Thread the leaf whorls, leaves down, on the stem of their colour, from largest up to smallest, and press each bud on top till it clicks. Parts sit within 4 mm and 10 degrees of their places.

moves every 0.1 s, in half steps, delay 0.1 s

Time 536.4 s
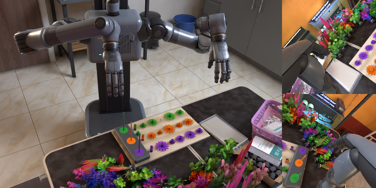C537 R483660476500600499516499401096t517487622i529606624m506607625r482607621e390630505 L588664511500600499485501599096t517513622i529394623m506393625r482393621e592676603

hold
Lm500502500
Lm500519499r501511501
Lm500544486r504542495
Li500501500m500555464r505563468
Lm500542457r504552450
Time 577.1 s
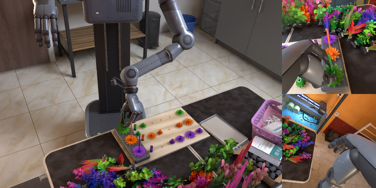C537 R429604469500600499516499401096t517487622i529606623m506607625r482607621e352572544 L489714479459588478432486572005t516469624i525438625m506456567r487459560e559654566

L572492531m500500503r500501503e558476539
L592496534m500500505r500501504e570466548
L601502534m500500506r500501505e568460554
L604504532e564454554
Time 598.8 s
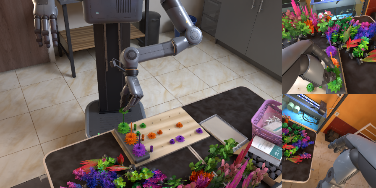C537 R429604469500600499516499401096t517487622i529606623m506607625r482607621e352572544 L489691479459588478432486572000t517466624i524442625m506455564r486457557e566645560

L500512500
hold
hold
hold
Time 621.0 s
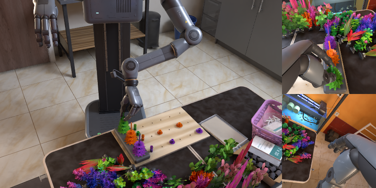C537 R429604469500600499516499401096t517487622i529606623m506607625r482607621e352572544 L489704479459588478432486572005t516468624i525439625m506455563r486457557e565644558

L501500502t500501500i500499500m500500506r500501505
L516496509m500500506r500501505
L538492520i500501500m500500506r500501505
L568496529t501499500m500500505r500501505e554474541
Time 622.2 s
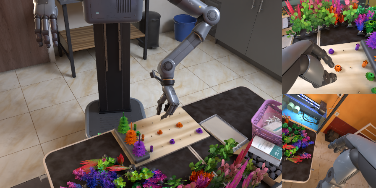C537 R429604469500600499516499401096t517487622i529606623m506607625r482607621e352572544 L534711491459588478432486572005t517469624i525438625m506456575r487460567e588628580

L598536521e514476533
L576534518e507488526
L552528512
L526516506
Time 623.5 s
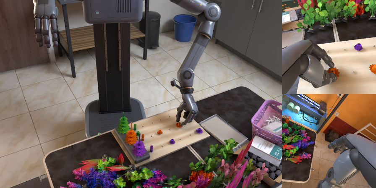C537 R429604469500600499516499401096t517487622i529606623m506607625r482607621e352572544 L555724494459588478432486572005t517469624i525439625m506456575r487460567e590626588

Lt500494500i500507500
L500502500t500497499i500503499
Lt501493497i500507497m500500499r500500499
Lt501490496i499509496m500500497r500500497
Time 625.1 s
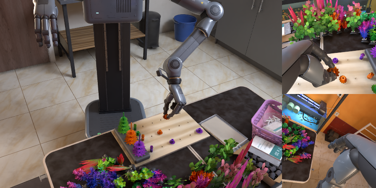C537 R429604469500600499516499401096t517487622i529606623m506607625r482607621e352572544 L535703484459588478432486572001t517466624i525442625m506456567r487459561e591622579

L411456455e470524437
L412458457e464524435
L411462458e457524435
L416468460e454524437
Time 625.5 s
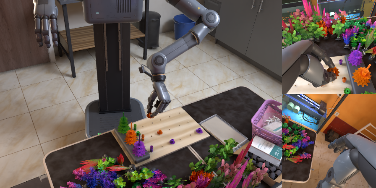C537 R429604469500600499516499401096t517487622i529606623m506607625r482607621e352572544 L516694475459588478432486572001t517466624i525442625m506456567r487459561e584627566

L432476467e459518450
L453484478e470512466
L477492487e486504483
L494498497
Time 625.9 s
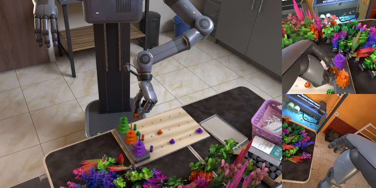C537 R429604469500600499516499401096t517487622i529606623m506607625r482607621e352572544 L503689469459588478432486572001t517466624i525442625m506456567r487459561e576631555

hold
hold
L490502485
L477502471
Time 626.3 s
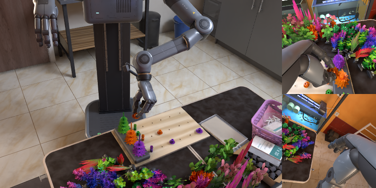C537 R429604469500600499516499401096t517487622i529606623m506607625r482607621e352572544 L503689468459588478432486572001t517466624i525442625m506456567r487459561e575631554

L476504470
L484506479
L493508492
L497510499
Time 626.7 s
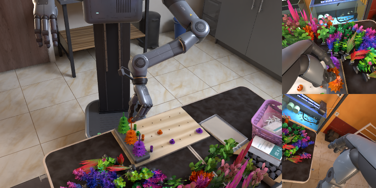C537 R429604469500600499516499401096t517487622i529606623m506607625r482607621e352572544 L498691463459588478432486572001t517466624i525442625m506456567r487459561e570633549

L500512500
L500512500
hold
hold
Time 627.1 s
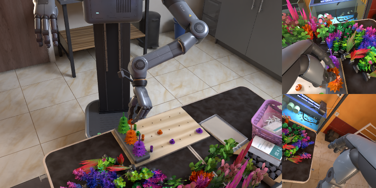C537 R429604469500600499516499401096t517487622i529606623m506607625r482607621e352572544 L498693463459588478432486572001t517466624i525442625m506456567r487459561e569634549

hold
L501522502
L500542500
L500550500e488514502
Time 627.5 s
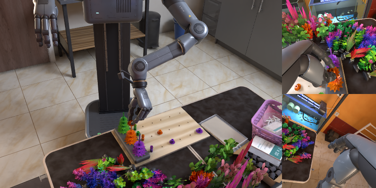C537 R429604469500600499516499401096t517487622i529606623m506607625r482607621e352572544 L498696463459588478432486572001t517466624i525442625m506456567r487459561e569635550

L500544500t501496499i500504499m500500501e491510500
L500526500t500499500i500501500
L500510500t500501500i500499500m500500499
Lt500501500i500499500m500500499
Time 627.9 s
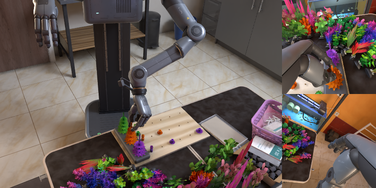C537 R429604469500600499516499401096t517487622i529606623m506607625r482607621e352572544 L498703463459588478432486572002t517467624i525441626m506456568r487459561e567637550

L501500502t500502500i500498500
Lt500503500i500497500
hold
Lt500501500m500500503r500501502
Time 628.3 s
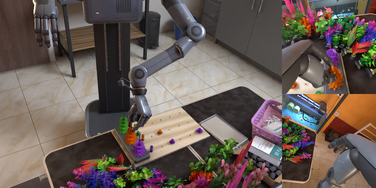C537 R429604469500600499516499401096t517487622i529606623m506607625r482607621e352572544 L498704463459588478432486572005t517469624i525438626m506456567r487459561e567637550

L510498506m500500505r500501504
L529492516t500499500i500501500m500500506r500501505
L557494525
L585500533m500500503e559472550
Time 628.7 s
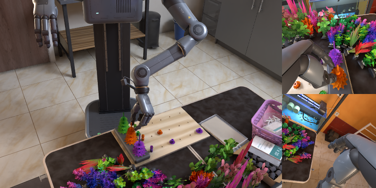C537 R429604469500600499516499401096t517487622i529606623m506607625r482607621e352572544 L503703465459588478432486572006t517470624i525438626m506456573r487460565e569637552

L602508535r500500501e563464557
L608514534e557464558
L609520531e550464557
L606522531e542466555
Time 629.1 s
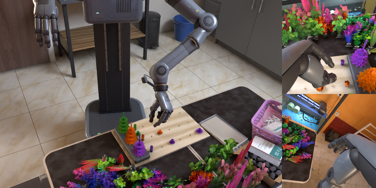C537 R429604469500600499516499401096t517487622i529606623m506607625r482607621e352572544 L525705472459588478432486572005t517469624i525438626m506456575r487460566e582630564

L608522530e535466551
L608524530e529468548
L608524530e524468544
L607526528e518476540
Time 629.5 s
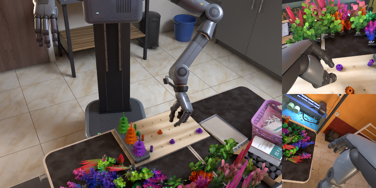C537 R429604469500600499516499401096t517487622i529606623m506607625r482607621e352572544 L548710479459588478432486572005t517469624i525438626m506456575r487460567e590623575

L607528528e513482536
L603532530e508490532
L590532526e505498525
L564526517
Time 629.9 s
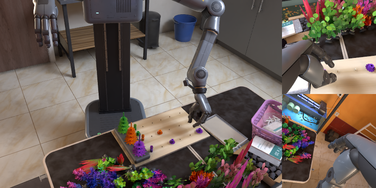C537 R429604469500600499516499401096t517487622i529606623m506607625r482607621e352572544 L570716485459588478432486572005t517469624i525438626m506456575r487460567e593619583

L540518510
hold
hold
hold
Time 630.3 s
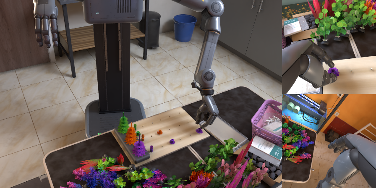C537 R429604469500600499516499401096t517487622i529606623m506607625r482607621e352572544 L577719487459588478432486572005t517469624i525438626m506456575r487460567e593620585

hold
L503514494
L506526490
L505526493
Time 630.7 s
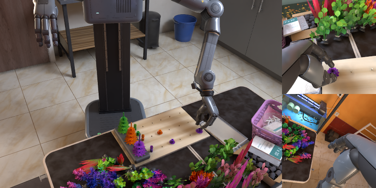C537 R429604469500600499516499401096t517487622i529606623m506607625r482607621e352572544 L578721486459588478432486572005t517469624i525438626m506456575r487460567e592621584

L501518497t500496500i499505500
L500512500t500494500i499507500
Lt500494499i499508499
Lt501497499i500505498
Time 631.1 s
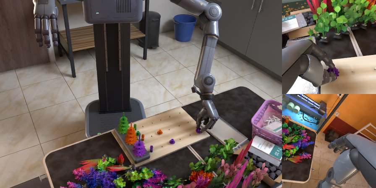C537 R429604469500600499516499401096t517487622i529606623m506607625r482607621e352572544 L578725485459588477432486572001t516467624i524442626m506456575r487460567e590625583

Lt501493498i499508497m500500499r500500499
Lt502490497i499510496m500500497r500500497
Li499509497
L501500502m500500497r500500497
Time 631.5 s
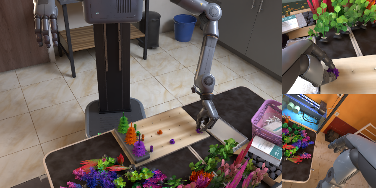C537 R429604469500600499516499401096t517487622i529606623m506607625r482607621e352572544 L578725485459588477432486572000t516467624i524443625m506456573r487460565e590625583

L501488502m500500497r500500497
L500472500t502492498i499508497m500500497r500500497
L491454496t502495499i500506498m500500497r500500497
L478442489i500505498m500500497r500499498
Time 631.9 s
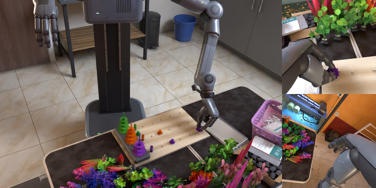C537 R429604469500600499516499401096t517487622i529606623m506607625r482607621e352572544 L578721485459588478431486572000t516466624i524443625m506456569r487460561e592622584

L452442474m500500499e511460478
L426448461r500499501e503474464
L413452454
L409456454
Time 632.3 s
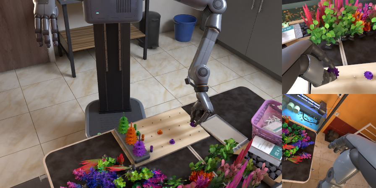C537 R429604469500600499516499401096t517487622i529606623m506607625r482607621e352572544 L566709479459588477431486572001t516467624i524443625m506456568r487459560e594615580

L407458455
L409460454e483510448
L408462453e478512444
L408464453e473516442
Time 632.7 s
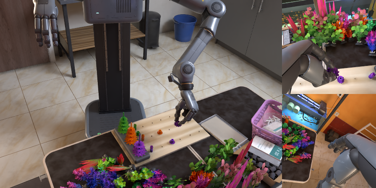C537 R429604469500600499516499401096t517487622i529606623m506607625r482607621e352572544 L546700469459588478432486572001t516467624i524443625m506456568r487458561e591617570

L406464454e467518440
L406466454e462520439
L406470454e456518437
L411474455
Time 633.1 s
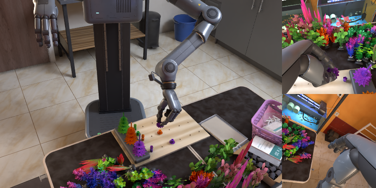C537 R429604469500600499516499401096t517487622i529606623m506607625r482607621e352572544 L526693459459588478432486572001t516467624i524443625m506456568r487458561e584620557

L430480463
L452486476
L475492488
hold
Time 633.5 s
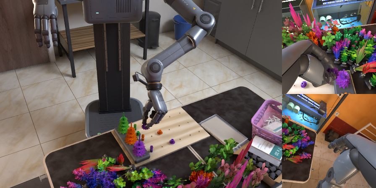C537 R429604469500600499516499401096t517487622i529606623m506607625r482607621e352572544 L512689453459588478432486572001t516467624i524443625m506456568r487458561e575624547

hold
hold
L489502483
L476504470
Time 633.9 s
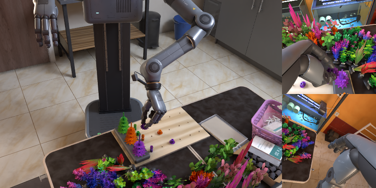C537 R429604469500600499516499401096t517487622i529606623m506607625r482607621e352572544 L512689452459588478432486572001t516467624i524443625m506456568r487458561e574624546

L476504470
L484506479
L492508490
L499510498
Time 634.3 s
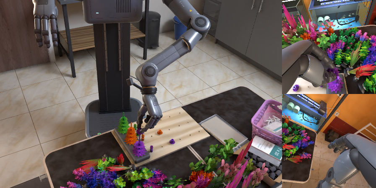C537 R429604469500600499516499401096t517487622i529606623m506607625r482607621e352572544 L507690446459588478432486572001t516467624i524443625m506456568r487458561e569625542

L501512502
L501512502
L500508500e499498498
hold
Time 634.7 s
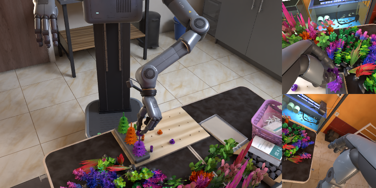C537 R429604469500600499516499401096t517487622i529606623m506607625r482607621e352572544 L507693446459588478432486572001t516467624i524443625m506456568r487458561e568627542

hold
hold
L500520500
L500542500
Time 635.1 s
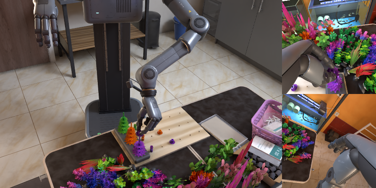C537 R429604469500600499516499401096t517487622i529606623m506607625r482607621e352572544 L507693446459588478432486572001t516467624i524443625m506456568r487458561e568626542

L499550503
L500542500t501495499i500503499m500500501
L500528500t500498500i500501500
Lt500501500i500499500m500500499
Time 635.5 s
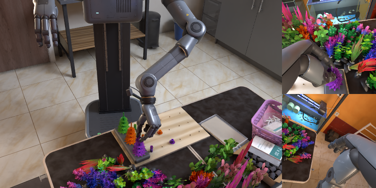C537 R429604469500600499516499401096t517487622i529606623m506607625r482607621e352572544 L507703446459588478432486572001t516467624i524442625m506456568r487458561e565631542

Lt500502500i500499500m500500499
Lt500502500i500498500
L500500500t500503500i500498500
Li500497500m500500501
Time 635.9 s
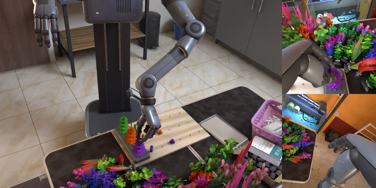C537 R429604469500600499516499401096t517487622i529606623m506607625r482607621e352572544 L507703446459588478432486572004t516469624i525440625m506456567r487458561e564631542

Lt500501500m500500504r500501503
L502500504t500499499m500500505r500501504
L517496511t501499499m500500505r500501504e518490508
L539492524r500500503e537484521
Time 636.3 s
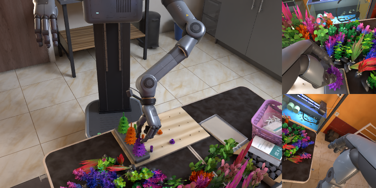C537 R429604469500600499516499401096t517487622i529606623m506607625r482607621e352572544 L508703447459588478432486572006t516470624i525438625m506456572r487459564e565631543

L555500550m500500502r500500502e554486543
L562516575e562492562
L558532589m500500501e556498572
L549542594e545502573
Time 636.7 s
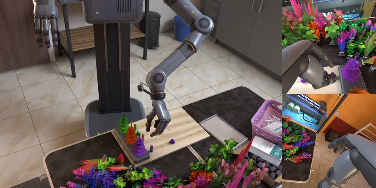C537 R429604469500600499516499401096t517487622i529606623m506607625r482607621e352572544 L520705459459588478431486572006t517470623i525438625m506457574r487460566e575629551

L541548591e536504569
L539552588e529506564
L530548568e516508550
L520540544e507510533
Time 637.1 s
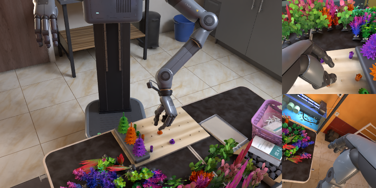C537 R429604469500600499516499401096t517487622i529606623m506607625r482607621e352572544 L529715478459588478431486572006t517470623i525438625m506457575r487460566e583630566

L510524522
hold
hold
hold
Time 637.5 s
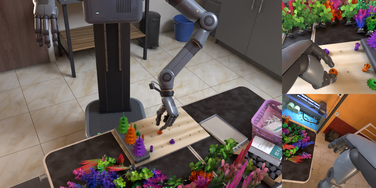C537 R429604469500600499516499401096t517487622i529606623m506607625r482607621e352572544 L530720482459588478432486572006t517470623i525438625m506457575r487460566e584631571

L503514494
L506528490
L503530494
L503522496t500498500i500505499
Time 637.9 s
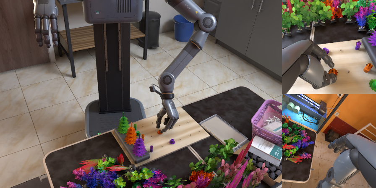C537 R429604469500600499516499401096t517487622i529606623m506607625r482607621e352572544 L531723481459588478432486572006t517470623i525438625m506457575r487460566e583633570

L500512500t500496500i500507499
hold
Lt500501500i500501500
Lt501496499i500504499m500500499r500500499
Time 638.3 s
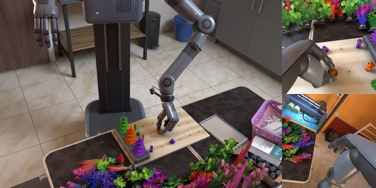C537 R429604469500600499516499401096t517487622i529606623m506607625r482607621e352572544 L531725481459588478432486572002t517468624i524442625m506457575r487460566e582635570

L500502500t501492498i499507497m500500497r500500497
hold
L500498500t501492498i500507497m500500497r500500497
L500488500t501493498i499506498m500500497r500500497
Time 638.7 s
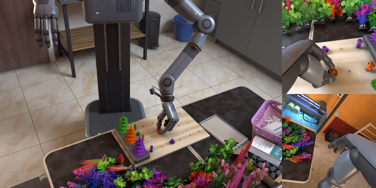C537 R429604469500600499516499401096t517487622i529606623m506607625r482607621e352572544 L531726481459588478432486572001t517467623i524443625m506456572r487460564e582635570

L500472500t501496499i500504499m500500497
L495452498t501497499m500500497r500499498e516472496
L488438495e518466490
L469426485e510470481
